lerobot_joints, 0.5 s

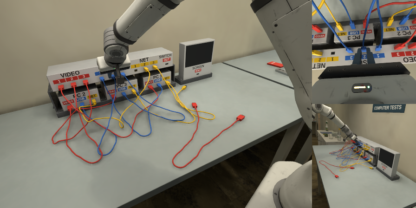R joints -13 31 93 -56 24 74, 765 79 150, 69 -19 -70, 27 96 0, 15. Torso joints 404. Camera 141 381 412, 65 -55 -53, -67 -74 -5
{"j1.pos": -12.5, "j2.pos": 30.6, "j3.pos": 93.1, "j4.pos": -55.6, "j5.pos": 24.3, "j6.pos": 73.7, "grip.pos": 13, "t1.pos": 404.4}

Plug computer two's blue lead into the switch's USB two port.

{"j1.pos": -12.4, "j2.pos": 30.4, "j3.pos": 93.1, "j4.pos": -54.4, "j5.pos": 24.1, "j6.pos": 72.7, "grip.pos": 24, "t1.pos": 404.4}
